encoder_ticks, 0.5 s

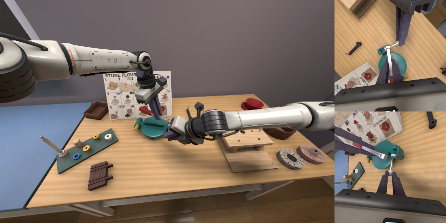R joints 86 44 -102 124 -128 50 115, 457 -43 82, 42 44 -79, -23 -79 -56, 15. L joints 108 4 -121 59 -48 70 98, 547 -4 135, -6 -19 -98, -82 57 -6, 12. Torso joints 323. Base. Camera 153 -9 519, 74 -7 -67, -10 -100 0
3027,2554,883,3463,589,2620,3355,15,3277,2091,668,2723,1507,2848,3161,12,323,0,0,2048

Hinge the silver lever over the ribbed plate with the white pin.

3019,2554,881,3457,579,2617,3356,0,3238,2082,650,2676,1539,2813,3311,0,324,0,0,2048
